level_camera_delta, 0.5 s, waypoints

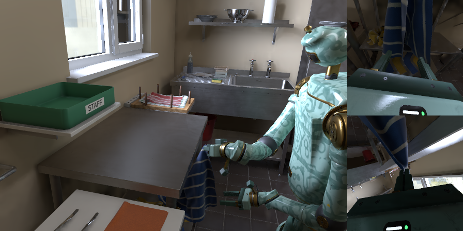R 160 500 978, -47 35 81, -88 -14 -45, 2. L 257 753 966, -89 27 36, 40 8 91, 70. Base. Camera 1413, 1 34 94, 100 -3 0

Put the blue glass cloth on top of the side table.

R500500500500500500503 L497508502501498501495
